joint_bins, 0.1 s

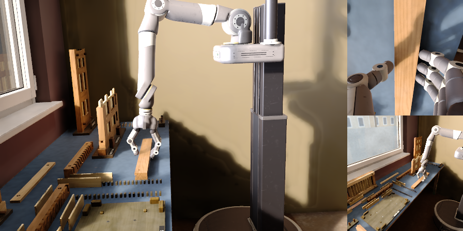R joints -5 73 19 101 -90 22 -91, 526 179 41, 9 0 -100, -100 1 -9, 51, tips 0 -37 175, 30 37 178, 0 37 178, -30 37 178. Torso joints 982. Base. Camera 423 1704 529, -2 -98 -21, -100 3 -4

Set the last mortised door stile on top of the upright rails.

128 128 128 128 128 128 129 98 128 128 128 128 128 128 128 128 128 128 128 128 128 128 128 128
